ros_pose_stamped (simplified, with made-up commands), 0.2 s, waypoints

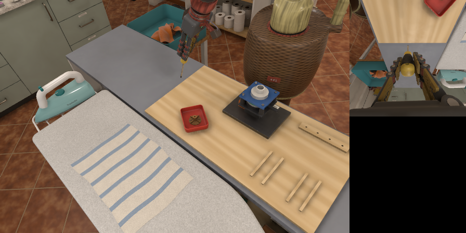R 479 -312 211, -16 -37 -91, 94 -33 -3, 31. Camera 1192 33 747, -56 -35 -75, -41 90 -12
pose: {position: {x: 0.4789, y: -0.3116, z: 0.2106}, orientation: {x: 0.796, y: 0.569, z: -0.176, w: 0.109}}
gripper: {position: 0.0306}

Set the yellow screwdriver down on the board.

pose: {position: {x: 0.4837, y: -0.3109, z: 0.1805}, orientation: {x: 0.799, y: 0.548, z: -0.208, w: 0.138}}
gripper: {position: 0.0278}
